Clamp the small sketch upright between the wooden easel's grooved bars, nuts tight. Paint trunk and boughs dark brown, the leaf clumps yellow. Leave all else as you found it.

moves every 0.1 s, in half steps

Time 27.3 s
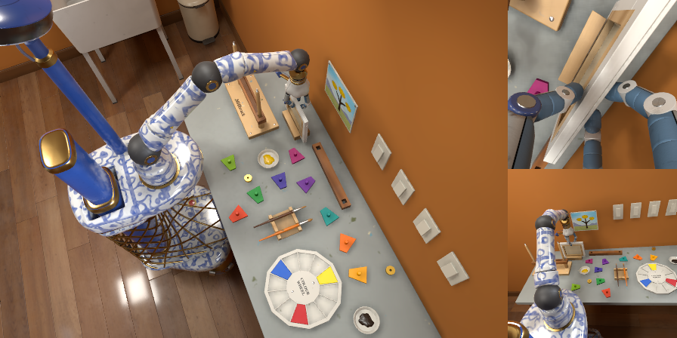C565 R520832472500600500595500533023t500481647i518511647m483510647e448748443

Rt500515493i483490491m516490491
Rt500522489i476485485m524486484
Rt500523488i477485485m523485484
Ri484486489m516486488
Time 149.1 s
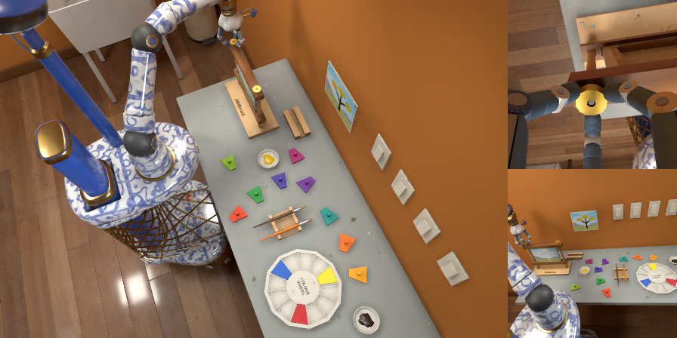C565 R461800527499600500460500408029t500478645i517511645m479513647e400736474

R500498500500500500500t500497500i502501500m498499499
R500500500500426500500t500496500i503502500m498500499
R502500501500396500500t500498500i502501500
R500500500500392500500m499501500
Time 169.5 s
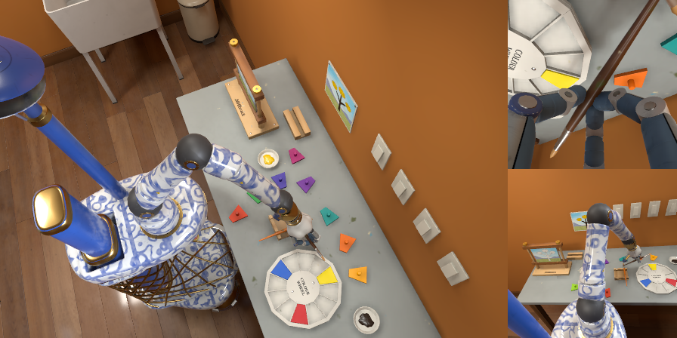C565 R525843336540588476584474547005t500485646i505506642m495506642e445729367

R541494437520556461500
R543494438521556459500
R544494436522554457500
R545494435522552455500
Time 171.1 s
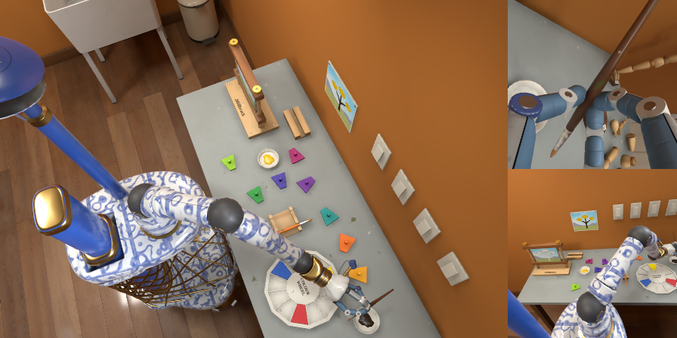C565 R563836278579527445462450422005t500485646i505506642m495506642e462757332

R529500454542518445500
R528502458544516445500
R522500466538512455500
R515500476527508468500
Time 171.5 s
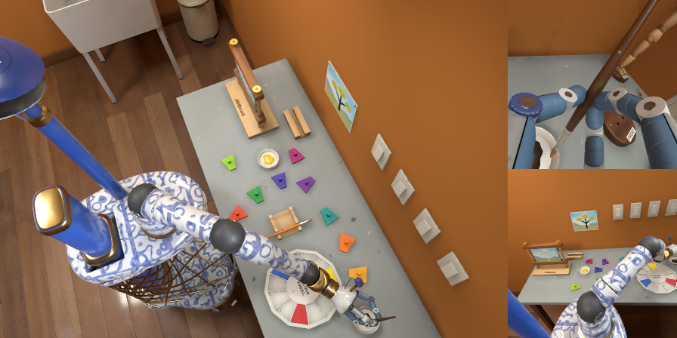C565 R568836269580516442442492419005t500485646i505506642m495506642e462768321

R508500488515504481500
R504500495507502490500
R503500499
hold
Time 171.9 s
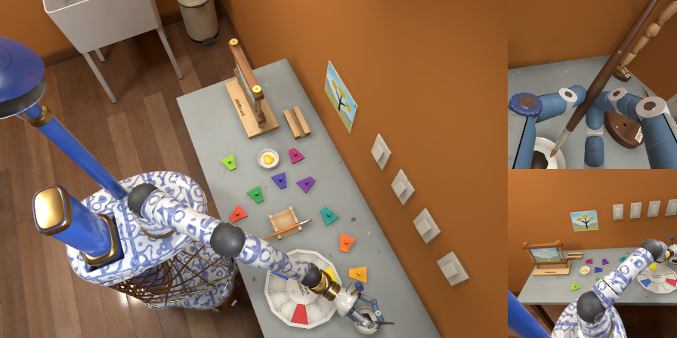C565 R569836268580513441441500420005t500485646i505506642m495506642e462772319

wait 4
R499498502
hold
hold
hold
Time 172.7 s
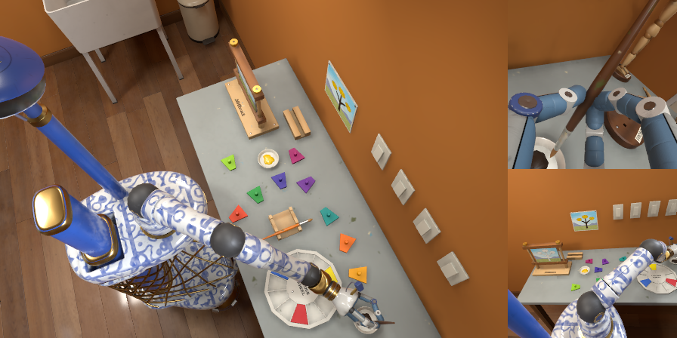C565 R569836268580513441441500419005t500485646i505506642m495506642e462771319

R500516509
R501532518
R502536514
R501530507
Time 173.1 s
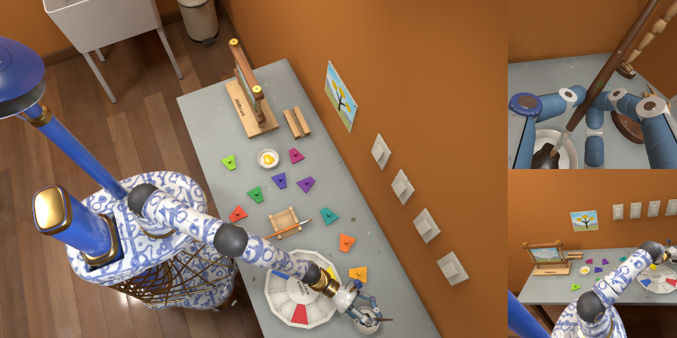C565 R569842271580513441441500420005t500485646i505506642m495506642e463775320

R499516502
hold
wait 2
R500502500
R500506500
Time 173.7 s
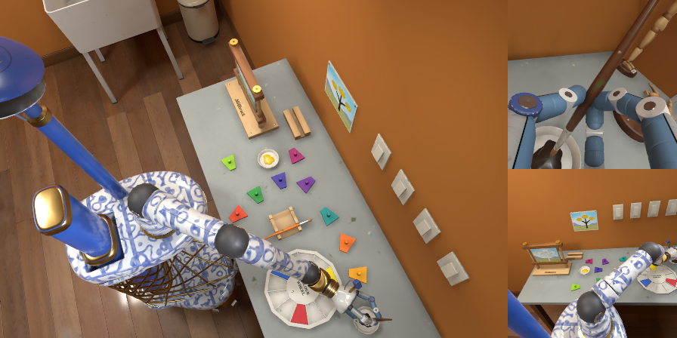C565 R569843271580513441441500420005t500485646i505506642m495506642e464777320

R501510498
R500510500
R500510500
R500510500
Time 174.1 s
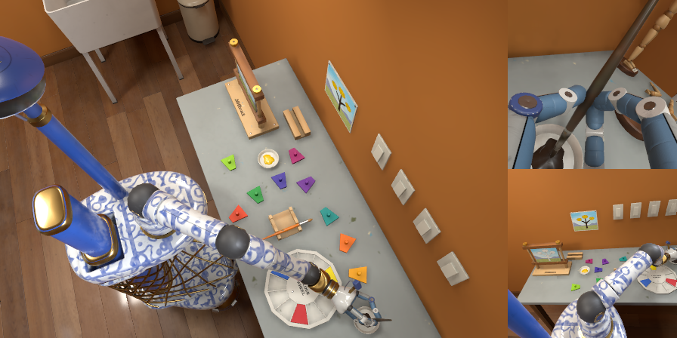C565 R569845271580513441441500420005t500485646i506506642m495506642e464779320

R500498500
hold
hold
hold
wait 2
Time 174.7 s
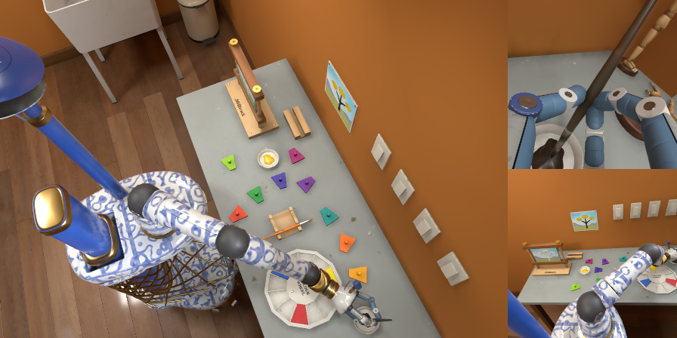C565 R569845271580513441441500420005t500485646i505506642m495506642e464779320

R500488500
R498476499
R498454499
R498436504
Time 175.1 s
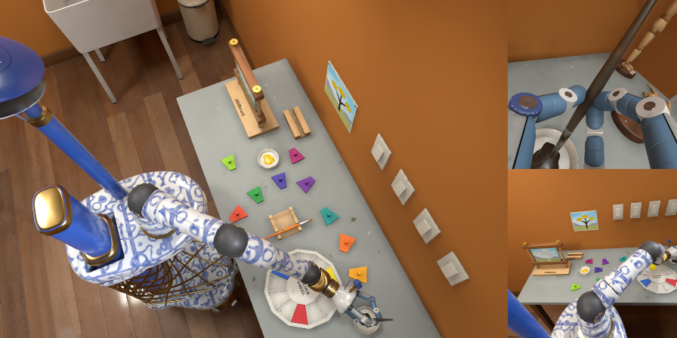C565 R569840271580513441441500419005t500485646i505506642m495506642e463774320

R491436520497498503500
R478448543491494505500
R465470574485488509500
R455492600479484512500
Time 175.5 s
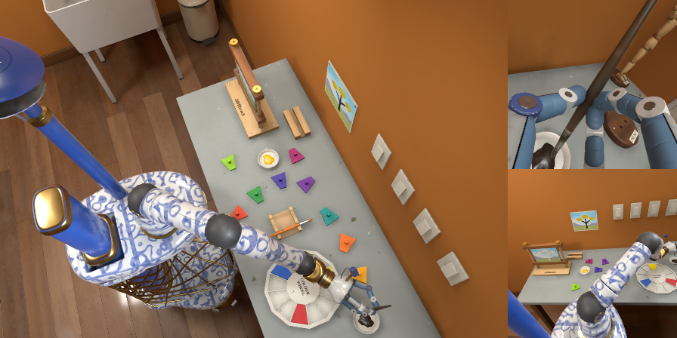C565 R564829280582513444445493417005t500485646i505506642m495506642e460760324

R449502613476484513500
R448504615477484512500
R447506612478482510500
R447506612478482510500
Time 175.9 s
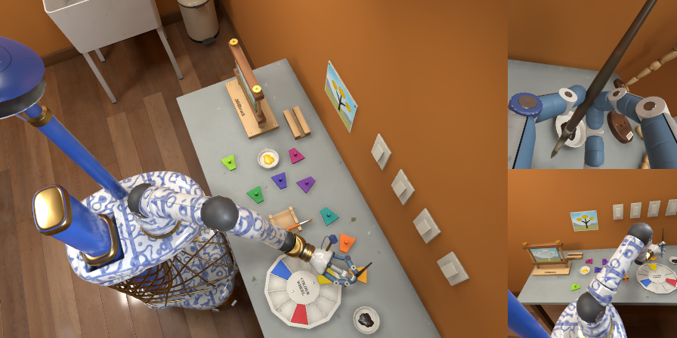C565 R553830305588512453458474413005t500485646i505506642m495506642e459751333

R447506612481482509500
R446506614481482507500
R446506614482482505500
R447504612482480505500
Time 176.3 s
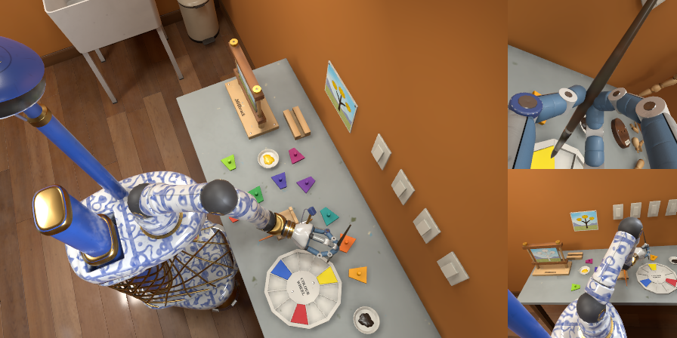C565 R541831330593511464471459413005t500485646i505506642m495506642e459747343

R447506612480480504500
R445506611480480504500e508500545
R445506613483480503500e508502545
R446504614483478503500
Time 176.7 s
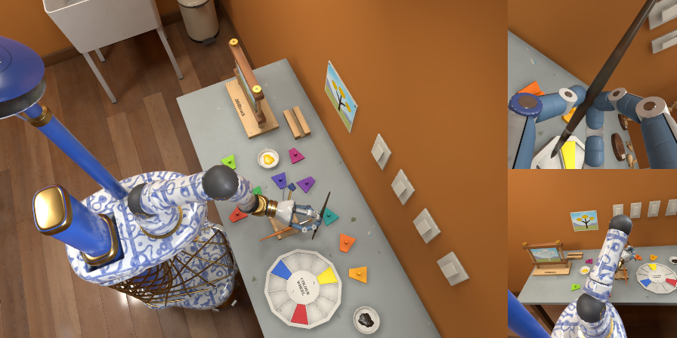C565 R531831351596511475484448416005t500485646i505506642m495506642e460746353

R446506614481478503500
R445506613482478501500
R444504611482478501500
R444504611482478501500
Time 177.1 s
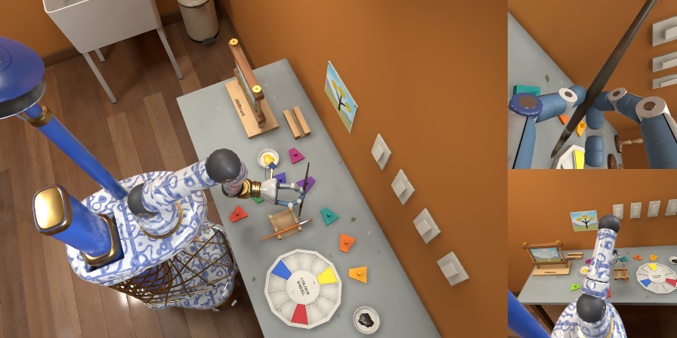C565 R517832379599510492500436423005t500485646i505506642m495506642e462748367

R442504610483476499500
R443502608483476499500
R441502607483474499500
R441502607483474499500e488512560
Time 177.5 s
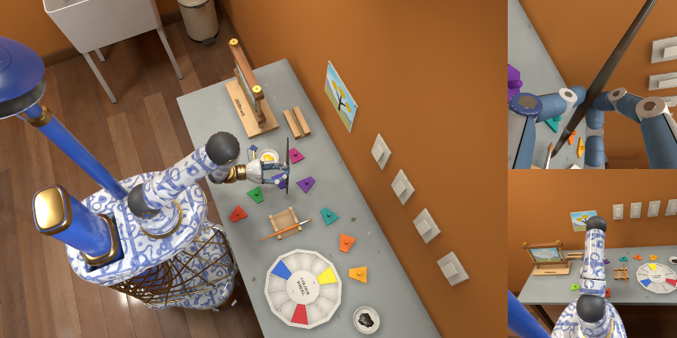C565 R506833401599509506511427432005t500485646i505506642m495506642e460750382

R439502606484472497500
R435502605484470497500
R434500602484470497500
R433500601486468496500
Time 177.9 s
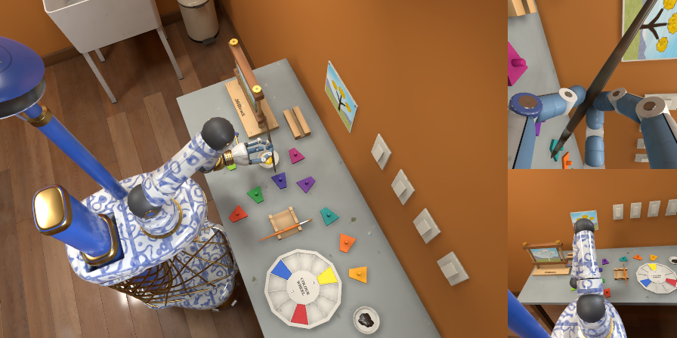C565 R490833427595510528524418448005t500485646i505506642m495506642e456752395

R431500600488466497500
R429498600488466497500
R430496598486464496500
R430496598487462494500e467494535
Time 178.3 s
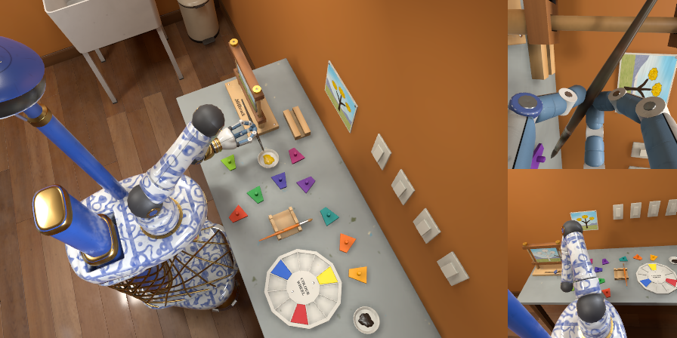C565 R474833450586511551533413463005t500485646i505506642m495506642e448751406

R429498595486462492500e470496533
R429498595483460488500
R432496592480460480500
R437496590477458472500
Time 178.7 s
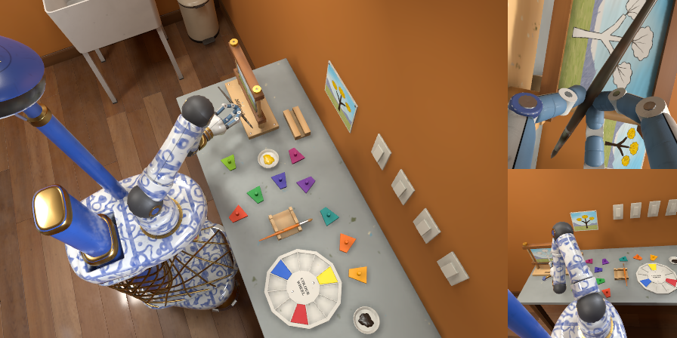C565 R458833471569511572531406484005t500485646i505506642m495506642e440750414

R443496588474458464500
R447496584472458459500
R456496568477464463500
R471496546483474470500
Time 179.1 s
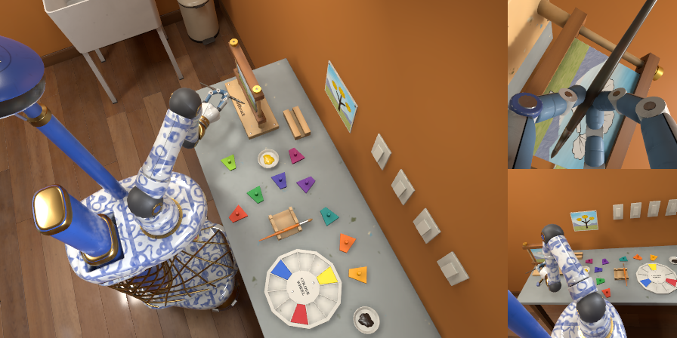C565 R446832490548509587505400508005t500485646i505506642m495506642e431748420

R484498526489484482500
R494498513494492493500
R498500505
hold
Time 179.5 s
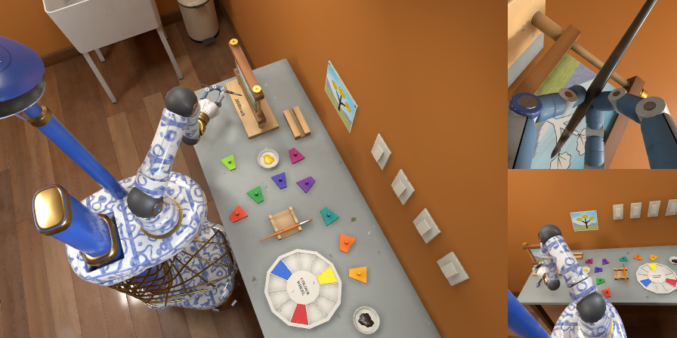C565 R443832494542510590495401513005t500485646i505506642m495506642e429747420

R500498500500500500500
R501498498
hold
hold
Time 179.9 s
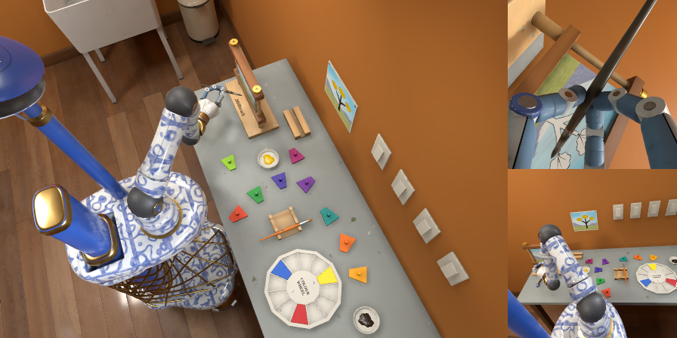C565 R443832494542510590495401513005t500485646i505506642m495506642e429747420

hold
R501500498
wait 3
R508502517
R518504534
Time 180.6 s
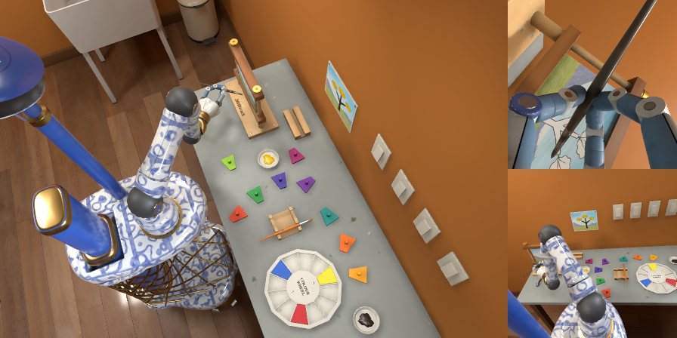C565 R444832495542510590495401513005t500485646i505506642m495506642e429748420

R520506539
R518506534
R513502525
R509500515
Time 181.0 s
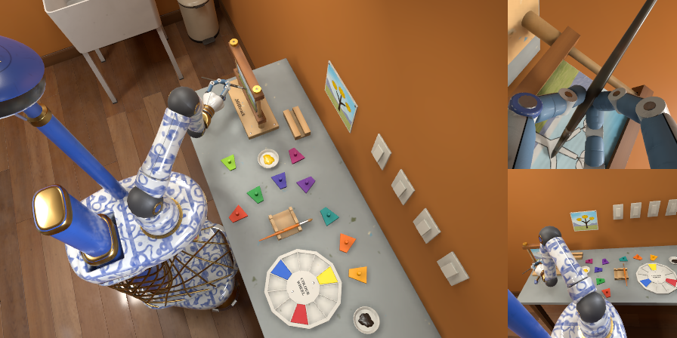C565 R448833503542510590495401513005t500485646i505506642m495506642e430750422

R505500509
R505502509
hold
hold
R500498500
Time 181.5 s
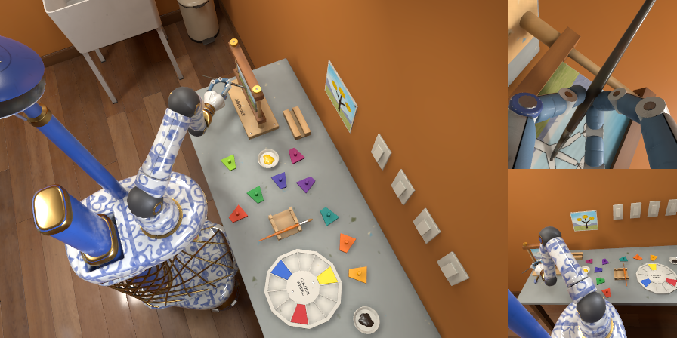C565 R448834504542510590495401513005t500485646i505506642m495506642e430751422

hold
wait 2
R498504505
R496510509
R495508511
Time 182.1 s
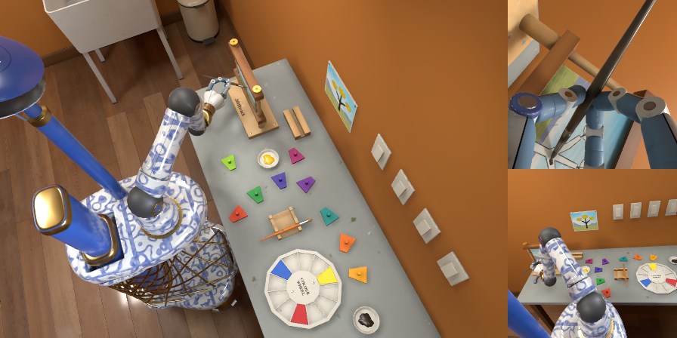C565 R448835506542510590495401513005t500485646i505506642m495506642e430752423

R499502508
R500502504
R501504498
R500510496
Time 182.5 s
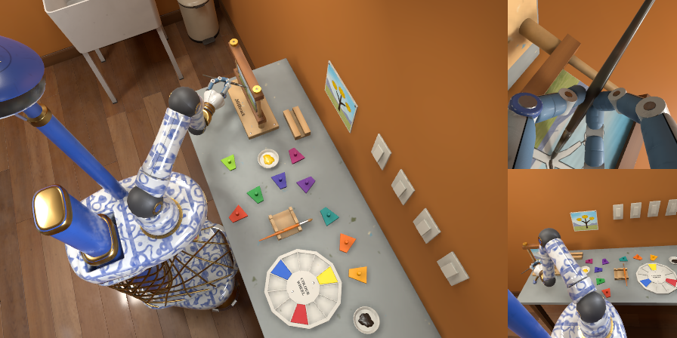C565 R448835507542510590495401513005t500485646i505506642m495506642e430753424

R502514496
R501514498
R500514500
R500516500
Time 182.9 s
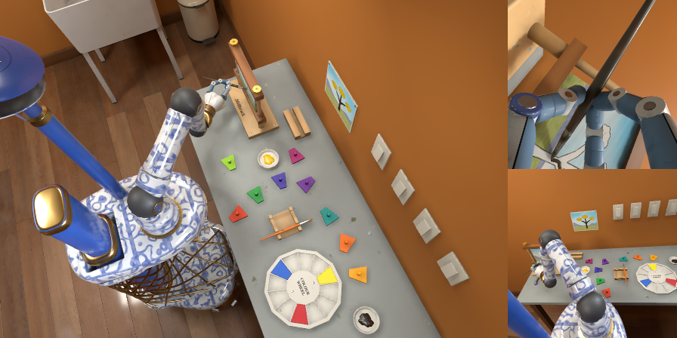C565 R448838506542510590495401513005t500485646i505506642m495506642e430756425

R500518500
R500516500
R500516500
R500516500
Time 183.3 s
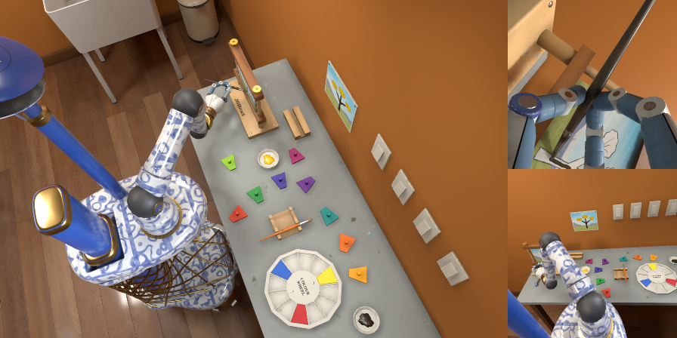C565 R448842506542510590495401513005t500485646i505506642m495506642e431759427

R501514498
R499514497
R500512500
R499510502
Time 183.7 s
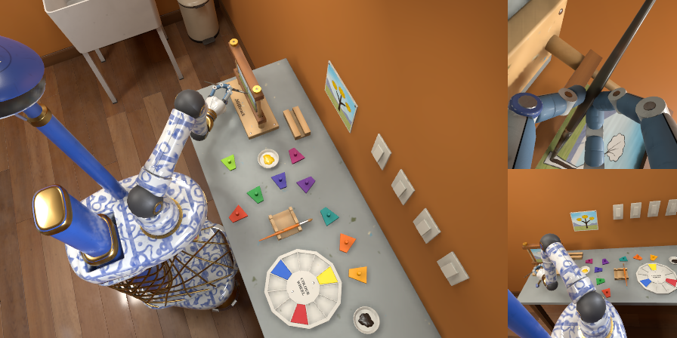C565 R448846506542510590495401513005t500485646i505506642m495506642e432762428

R499506502
hold
hold
R498500504
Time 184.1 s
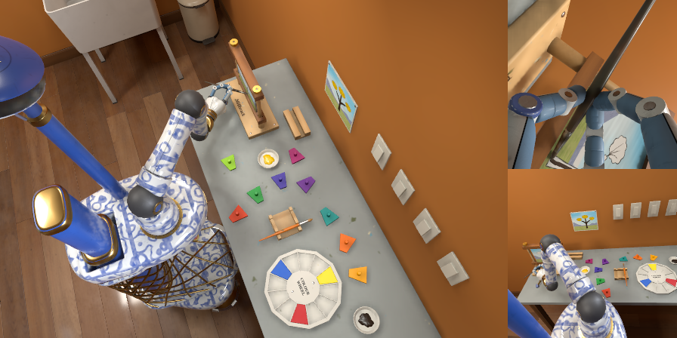C565 R448846507542510590495401513005t500485646i505506642m495506642e432763428

R497500507
R498496504
R501490498
R502486496
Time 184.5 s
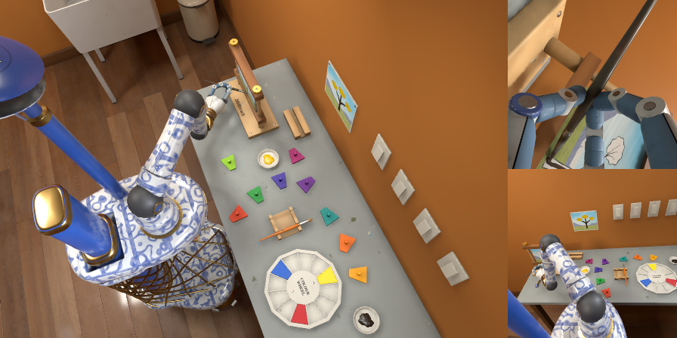C565 R448845507542510590495401513005t500485646i505506642m495506642e431762428

R501484498
R500482500
R500482500
R500482500
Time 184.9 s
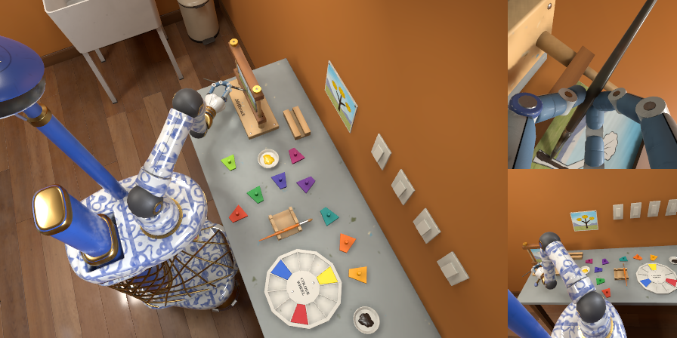C565 R448842507542510590495401513005t500485646i505506642m495506642e431759427

R500480500
R501482498
R501482498
R500482500
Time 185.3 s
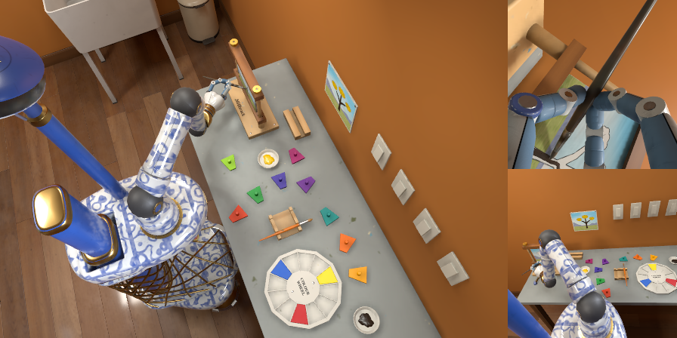C565 R448838507542510590495401513005t500485646i505506642m495506642e430755425

R500484500
R498484504
R496484509
R495488511
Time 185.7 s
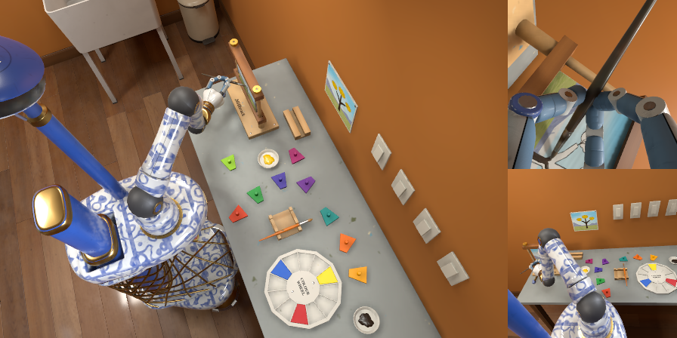C565 R447835508542510590495401513005t500485646i505506642m495506642e429753424

R497488512
R497486512
R495486511
R494490513
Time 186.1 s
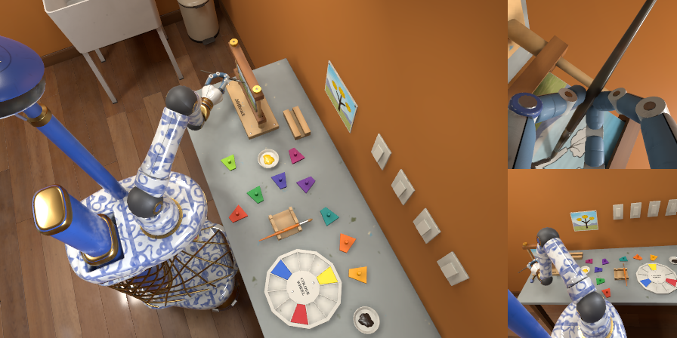C565 R446832511542510590495401513005t500485646i505506642m495506642e428751424

R494490513
R496492514
R496492514
R495494511
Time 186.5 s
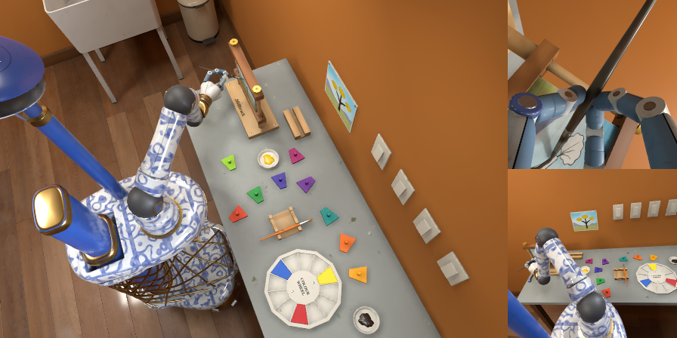C565 R445830514542510590495401513005t500485646i505506642m495506642e427750424

R496494509
R498494504
R501494498
R502498495
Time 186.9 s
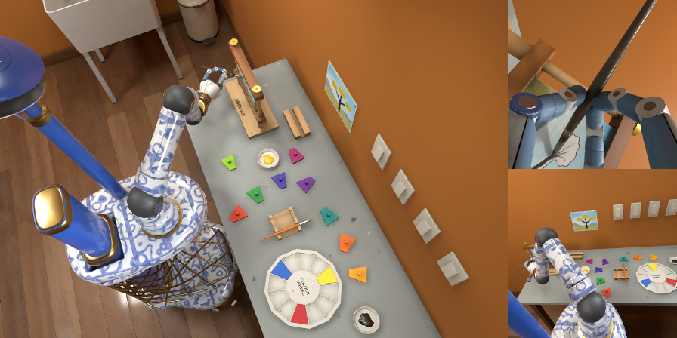C565 R445829514542510590495401513005t500485646i505506642m495506642e426750424

R504504491
R505506489
R506506487
R505506485
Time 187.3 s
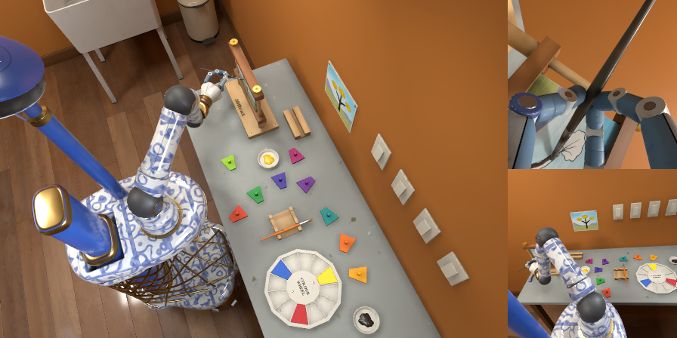C565 R446830512542510590495401513005t500485646i505506642m495506642e427750423

R505508485
R506510487
R506512487
R503512488
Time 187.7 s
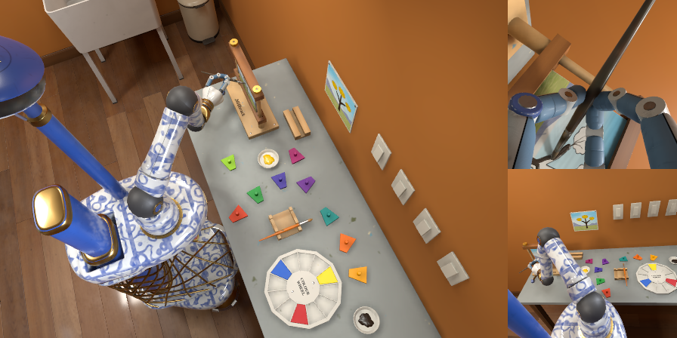C565 R447833509542510590495401513005t500485646i505506642m495506642e428751423

R503510488
R503510493
R502508495
R502498496
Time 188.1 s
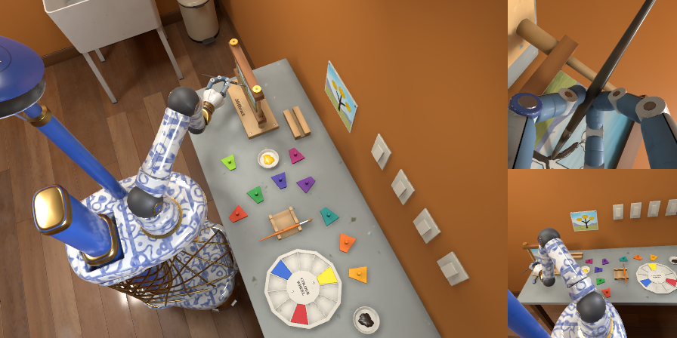C565 R447835507542510590495401513005t500485646i505506642m495506642e429753424

R501486498
R501480498
R501482498
R501482498
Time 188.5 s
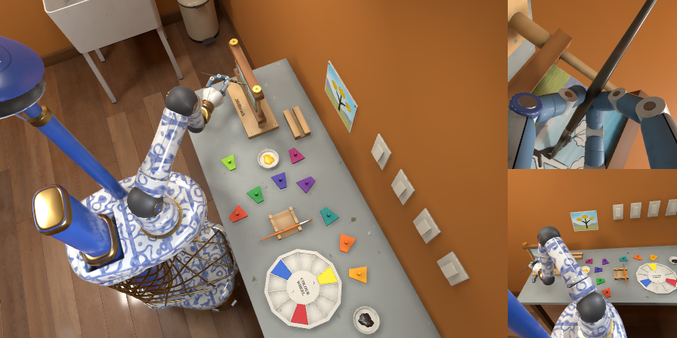C565 R448831507542510590495401513005t500485646i505506642m495506642e429750422

R500482500
R500482500
R500482500
R499482502
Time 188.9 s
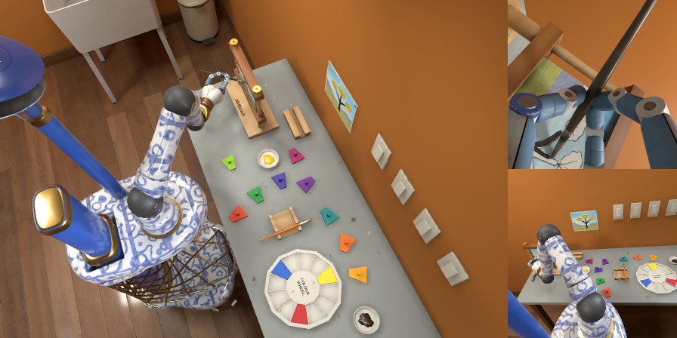C565 R448828507542510590495401513005t500485646i505506642m495506642e428746420

R499484502
R501490498
R502496495
R502506495
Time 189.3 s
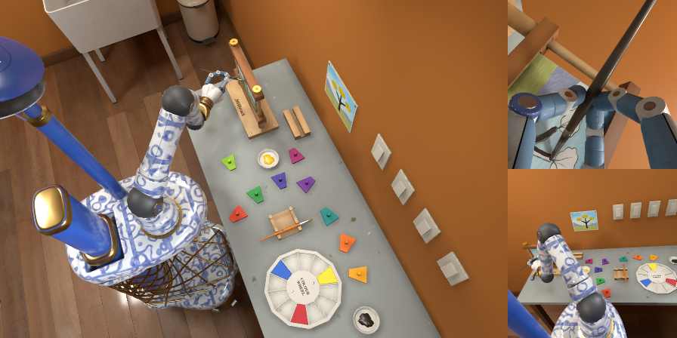C565 R448826506542510590495401513005t500485646i505506642m495506642e427745419

R501512498
R500510500
hold
hold
hold
